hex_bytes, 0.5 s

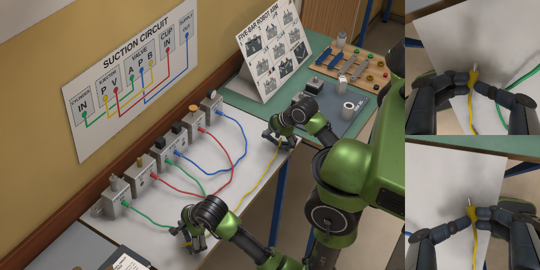R 278 1368 1349, 5 99 12, 92 0 -38, 5, tips 0 -10 125, 12 12 131, -12 11 129. L -40 1373 926, -11 99 -7, -53 0 85, 5, tips 0 10 125, 12 -12 130, -12 -11 129. Base. Camera 1384, 0 70 72, 100 0 0

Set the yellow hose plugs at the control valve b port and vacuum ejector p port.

62F4B35108E683636EFFF8007F481A80081680E80081280D864A3D53E74D844BF7FFF8008288348007E48218007E481C800800800
